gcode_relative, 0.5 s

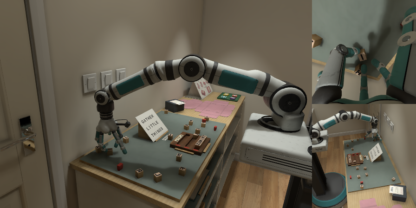R 743 192 62, -4 -3 -100, 53 85 -5, 42, tips 0 -29 147, 112 -36 129, 17 23 146, -17 23 146, -113 -36 129. Base. Camera 122 889 566, 45 -84 -30, -88 -48 3

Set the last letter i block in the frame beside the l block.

G91 G1 X0.8 Y-0.7 Z-18.6 A0.0 B0.0 C0.0 S16.1
M100 (thumb) 0.0 15.5 -0.7
M100 (middle) -8.5 -10.6 0.1
M100 (ring) 6.9 -10.7 -0.2
